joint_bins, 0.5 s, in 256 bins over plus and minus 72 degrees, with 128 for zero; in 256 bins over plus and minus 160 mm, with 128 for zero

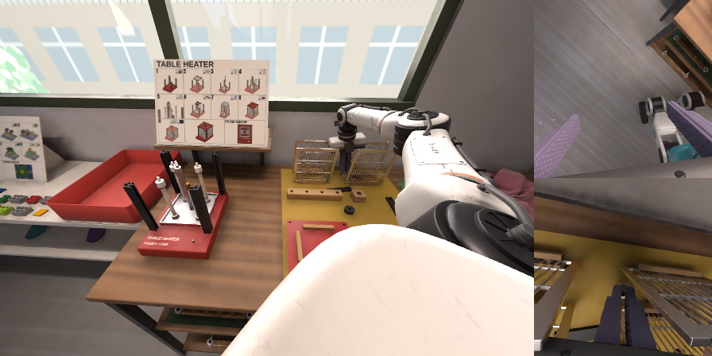R joints 102 81 -118 43 91 -80 14, 298 -792 55, -14 -17 -98, -77 -61 21, 7. L joints 155 52 -122 91 128 -112 35, 380 329 394, 0 0 -100, 0 -100 0, 128. Torso joints 306. Base. Head -49 37. Camera 128 -66 509, 52 -60 -60, -75 -66 0

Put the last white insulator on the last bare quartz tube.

158 124 137 123 103 98 120 0 128 128 128 128 128 128 128 255 129 128 128 128 128 128
